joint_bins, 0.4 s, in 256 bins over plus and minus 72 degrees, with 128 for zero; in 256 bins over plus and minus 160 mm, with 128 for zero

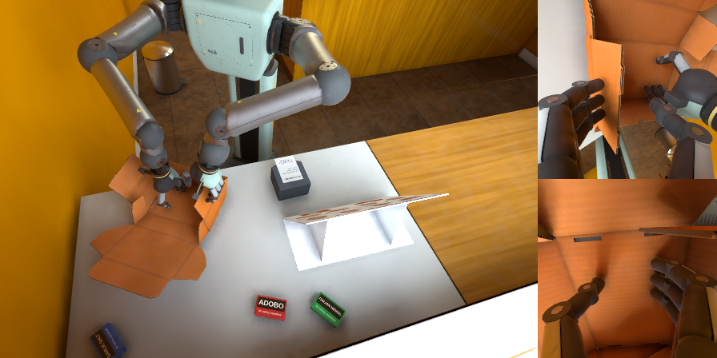R joints 95 10 -115 77 -68 10 -23, 572 -52 800, -1 0 -100, -100 -2 1, 60, tips 0 -40 145, 23 38 146, 0 38 146, -23 38 146. L joints 106 31 -111 94 -59 20 -111, 572 79 922, 2 -33 -95, 3 -95 33, 60, tips 0 39 145, 23 -38 147, 0 -38 147, -23 -38 147. Torso joints 676. Base. Camera 987 419 1713, -55 -15 -82, -32 95 4

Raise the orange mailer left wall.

128 128 128 128 128 128 128 125 128 128 128 128 128 128 128 128 128 128 128 128 128 125 128 126 127 128 129 120 128 128 128 128 128 128 128 128 128 128 128 128 128 128 128 128
